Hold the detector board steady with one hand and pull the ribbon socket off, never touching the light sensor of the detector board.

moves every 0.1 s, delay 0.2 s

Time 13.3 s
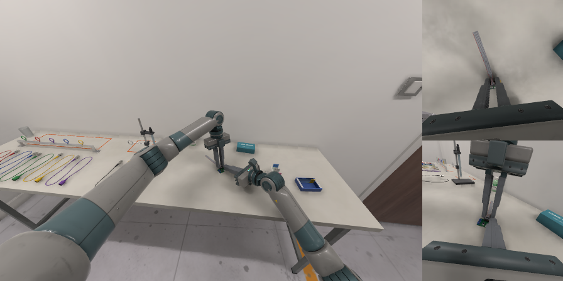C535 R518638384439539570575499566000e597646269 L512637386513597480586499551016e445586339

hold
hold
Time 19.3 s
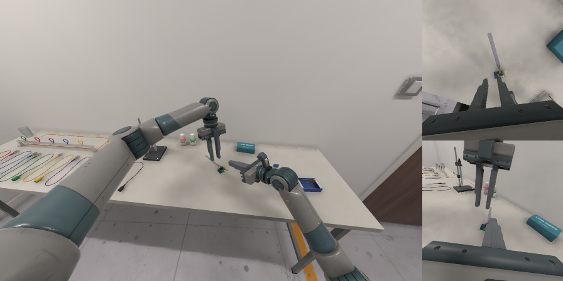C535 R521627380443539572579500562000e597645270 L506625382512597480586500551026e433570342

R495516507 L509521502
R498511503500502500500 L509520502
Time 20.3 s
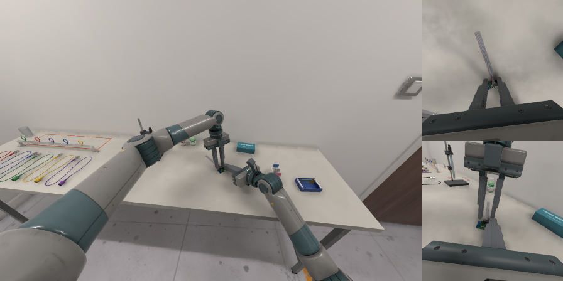C535 R519637384446539575581500559000e592649267 L512638384512597479586500551026e440577341

hold
hold
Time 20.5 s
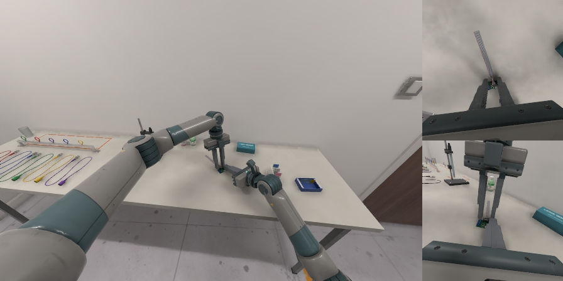C535 R519638384446538575581500559000e592649266 L512639384512597479586500551026e440577341

L500500500
L501500500
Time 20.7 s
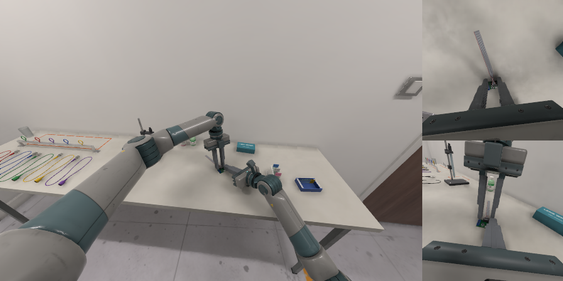C535 R519638384446538575581500559000e592649266 L512639384512597479586500551026e440577341

L501500500
hold
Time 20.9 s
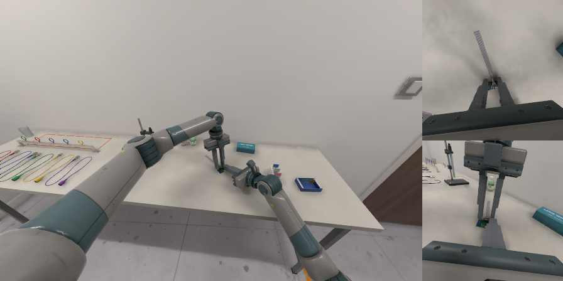C535 R519638384446538575581500559000e592649266 L512639384513597479586500551026e440577341

hold
hold
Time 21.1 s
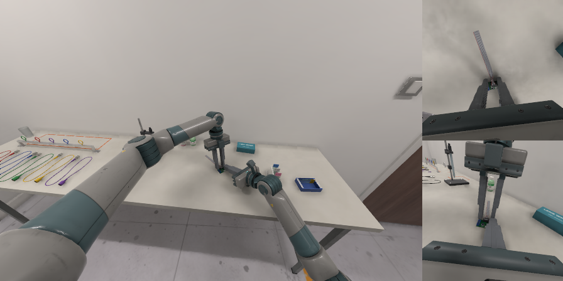C535 R519638384446538575581500559000e592649266 L512640385512597479586500551026e441577341

L499499499500500500474
hold
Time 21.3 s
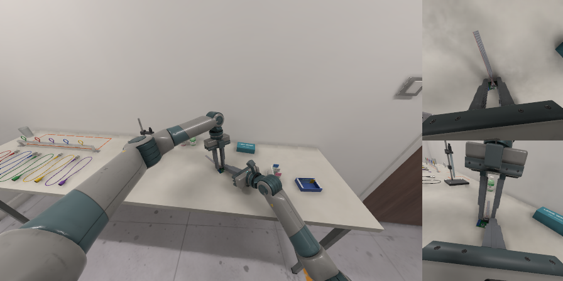C535 R519638384446538575581500559000e592649266 L512640385512597479586500551026e441577341

hold
hold
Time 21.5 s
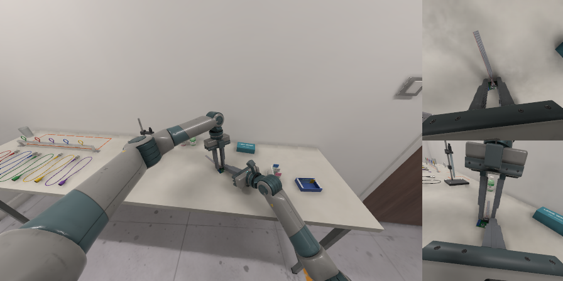C535 R519638384446538575581500559000e592649266 L512639385513597479586500551016e441577341

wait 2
L500498499
hold
L500496499
L500496499
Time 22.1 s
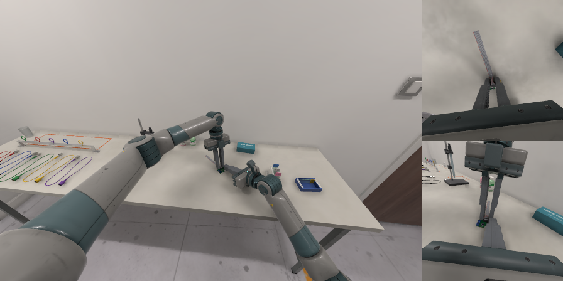C535 R519638384446538575581500559000e592649266 L512639385512597479586500551017e441577341

L499495499
L499496499
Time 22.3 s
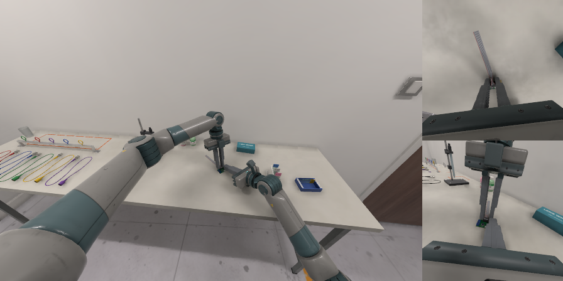C535 R519638384446538575581500559000e592649266 L512639385512597479586500551017e441577341

L499496499
L500496499
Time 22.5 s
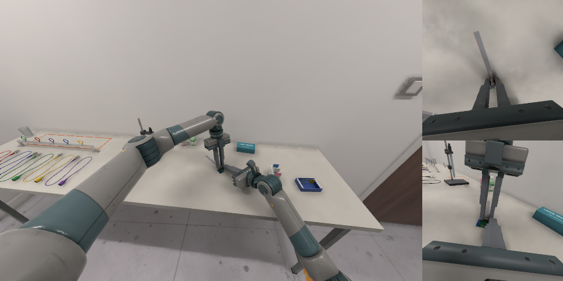C535 R519638384446538575581500559000e592649266 L512638385512597479586500551017e441577341

L500495499
L500494499
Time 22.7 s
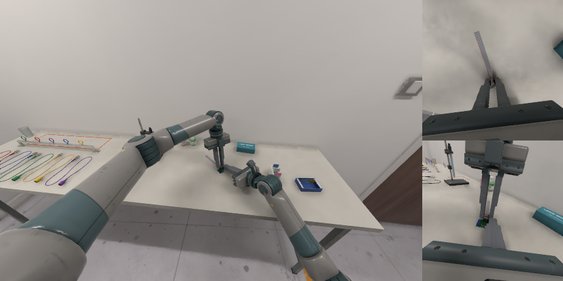C535 R519638384446538575581500559000e592649266 L512638385512597479586500551017e441576341

Le502495501
hold
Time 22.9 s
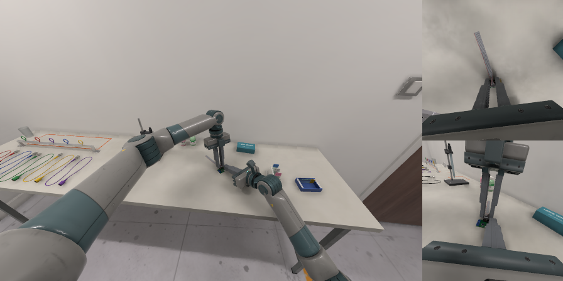C535 R519638384446538575581500559000e592649266 L512637385512597479586500551017e441576341

L499498499
hold
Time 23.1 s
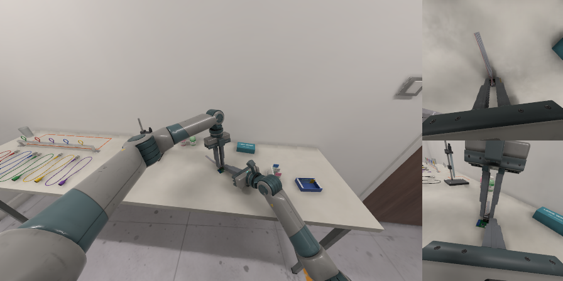C535 R519638384446538575581500559000e592649266 L512636385512597479586500551017e441575341

hold
L497499504502500501500
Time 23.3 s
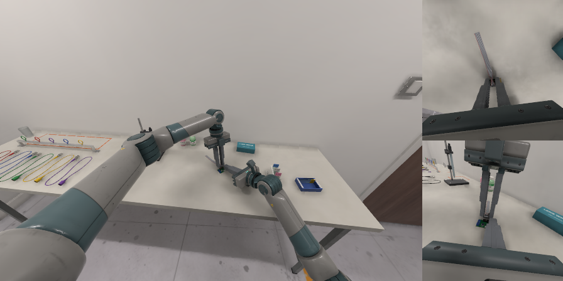C535 R519638384446538575581500559000e592649266 L512636385512597479586500551017e440575341

L494499510504500503500
L491501514507500504500
L490503516508500504500
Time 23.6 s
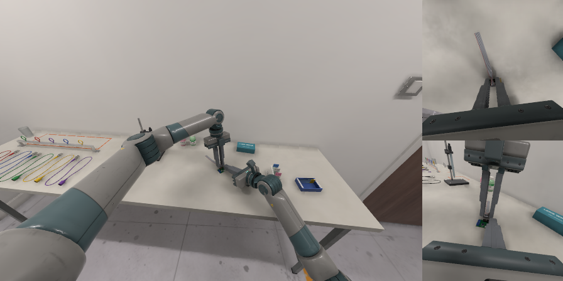C535 R519638384446538575581500559000e592649266 L511636386511597481586500551017e440574341

L490506514507500504500
L492508510505500503500
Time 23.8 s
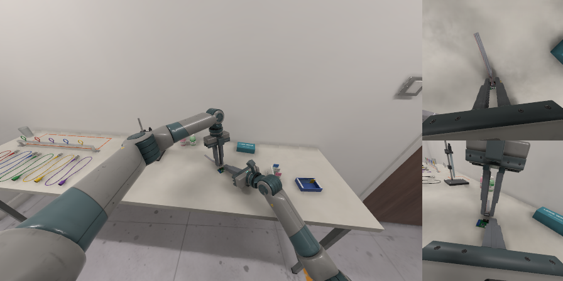C535 R519638384446538575581500559000e592649266 L510637388509598485586500551017e440573342

L496509505
L498508502502500501500
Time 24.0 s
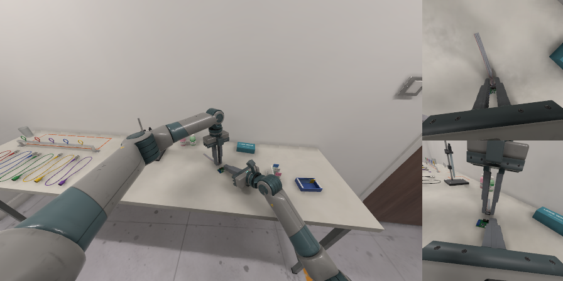C535 R519638384446538575581500559000e592649266 L508638391507599488586500551017e440573342

hold
hold
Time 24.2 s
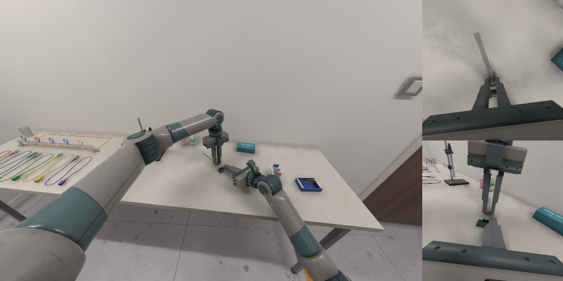C535 R519638384446538575581500559000e592649266 L508639391506599489586500551017e440574341

hold
hold
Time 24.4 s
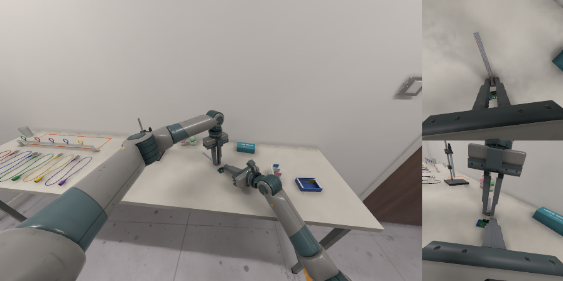C535 R519638384446538575581500559000e592649266 L508640391506599490586500551017e440574341

L500499499500500500514
hold
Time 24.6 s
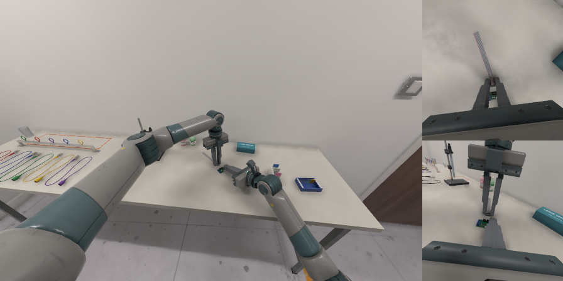C535 R519638384446538575581500559000e592649266 L508640391506599490586500551017e440574341

hold
hold
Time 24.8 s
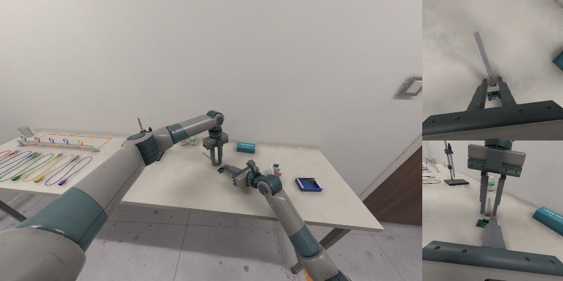C535 R519638384446538575581500559000e592649266 L508640391506599490586500551031e440574341

R500495499 L500496499
R500484499 L500491499
R501473496 L499483499
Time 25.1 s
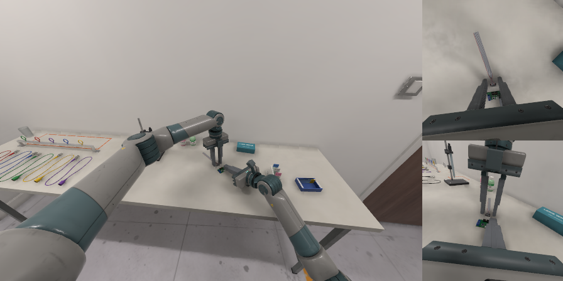C535 R519638384446538575581500559000e592649266 L508640391506599490586500551031e440574341

R504466492 L498473498
R508463485500500499529 L495464497500500500517
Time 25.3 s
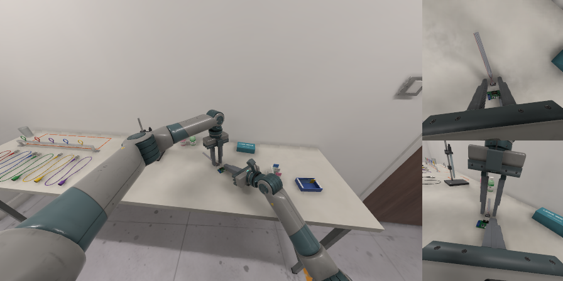C535 R519634384446538575581500559000e592648268 L508638391506599490586500551031e440573341

R513460478 L491457496
R517460470500500500540 L487456494500500500524e487477502
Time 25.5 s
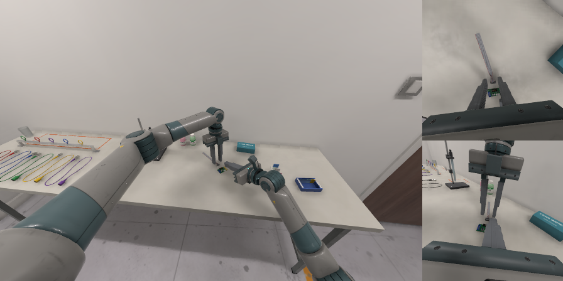C535 R520628382446539575581500559000e593647269 L508633391506599490586500551048e439571342

R520462465500500500540 L484459492e483479501
R522466461500500500537 L481464489500500500505e479482500
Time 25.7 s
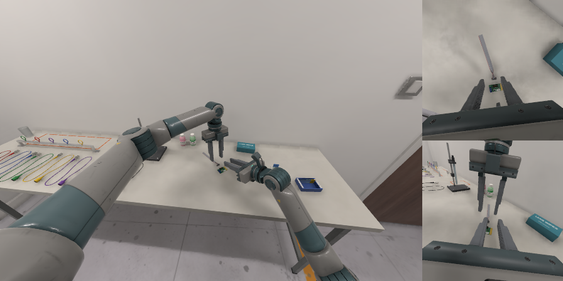C535 R523622378446539575581500558040e596646270 L506626391506599490586500551072e437567342

R523470458 L479470488
R522475460 L479476488
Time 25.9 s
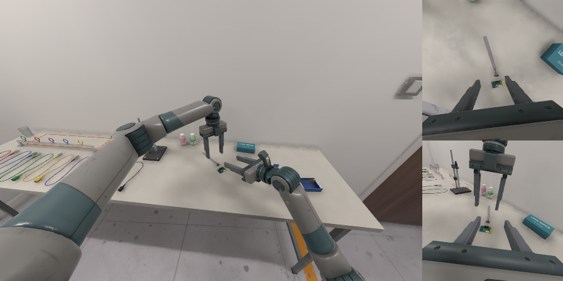C535 R527615370446539575581500558077e600645269 L502618389506599490586500551077e433564342

R518480466 L481482489
R512487476 L486488492499500500500
